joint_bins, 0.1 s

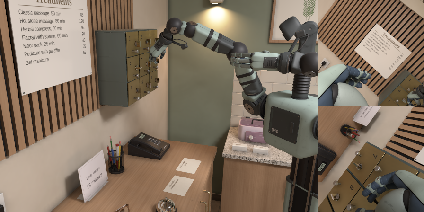R joints 151 -7 -50 54 -13 -73 -45, 484 -460 559, -38 -73 -56, 87 -9 -48, 20, tips 13 23 105, 20 55 105, 5 56 105, -9 34 55. L joints 137 59 95 115 27 -11 42, 412 49 624, -8 -100 3, -100 9 4, 81, tips 13 10 103, 18 -89 104, 3 -89 105, -11 -90 102. Torso joints 801. Camera 1079 766 726, -42 -86 -28, -90 44 0

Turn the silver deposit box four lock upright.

128 125 125 134 115 135 111 62 128 128 128 128 128 128 128 128 128 128 128 128 128 128 128 128 128 128 128 255 128 128 128 128 128 128 128 128 128 128 128 128 128
